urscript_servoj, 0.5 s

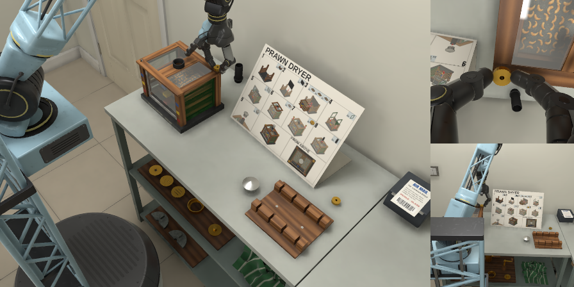R joints 37 37 35 108 -30 44 -75, 680 -109 204, 0 0 -100, -1 100 0, 22, tips 0 -24 175, 30 118 163, 0 21 177, -30 117 163. Torso joints 589. Camera -138 -921 1066, 47 48 -74, 71 -71 0
servoj([0.6388, 0.6454, 0.6078, 1.8889, -0.5206, 0.7682, -1.3172])
rq_move(218)
set_thumb([0.000, -0.024, 0.175])
set_index([0.030, 0.118, 0.163])
set_middle([0.000, 0.021, 0.177])
set_ring([-0.030, 0.117, 0.163])
set_torso([0.589])

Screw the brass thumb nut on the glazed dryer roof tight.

servoj([0.5076, 0.6036, 0.4314, 1.8867, -0.3676, 0.7295, -0.6945])
rq_move(245)
set_thumb([0.000, -0.013, 0.172])
set_index([0.030, 0.107, 0.171])
set_middle([0.000, 0.004, 0.172])
set_ring([-0.030, 0.102, 0.173])
